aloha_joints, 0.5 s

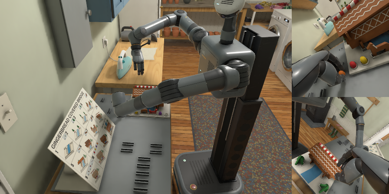R joints 66 98 -63 120 134 -63 -61, 475 -245 1008, 0 0 -100, 0 100 0, 19, tips 16 29 124, 25 65 125, 6 65 125, -13 40 66. L joints 84 25 -116 59 -8 33 90, 605 -87 813, 0 -8 -100, -6 100 -8, 11, tips 17 -33 123, 25 -61 124, 6 -60 125, -13 -41 59. Torso joints 641. Base. Camera 578 965 1638, -9 -82 -56, -99 12 -1
[1.473, 0.443, -2.030, 1.031, -0.141, 0.571, 1.571, 0.11, 0.017, -0.033, 0.123, 0.025, -0.061, 0.124, 0.006, -0.060, 0.125, -0.013, -0.041, 0.059, 1.159, 1.716, -1.092, 2.097, 2.340, -1.105, -1.070, 0.20, 0.016, 0.029, 0.124, 0.025, 0.065, 0.125, 0.006, 0.065, 0.125, -0.013, 0.040, 0.066, 0.641, 0.000, 0.000, 0.000]

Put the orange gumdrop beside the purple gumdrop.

[1.677, 0.695, -2.053, 1.485, -0.239, 0.450, 1.726, 0.00, 0.018, -0.040, 0.121, 0.025, -0.057, 0.123, 0.006, -0.056, 0.123, -0.013, -0.042, 0.058, 1.160, 1.716, -1.091, 2.098, 2.340, -1.105, -1.069, 0.20, 0.016, 0.029, 0.124, 0.025, 0.065, 0.125, 0.006, 0.064, 0.125, -0.013, 0.040, 0.067, 0.641, 0.000, 0.000, 0.000]
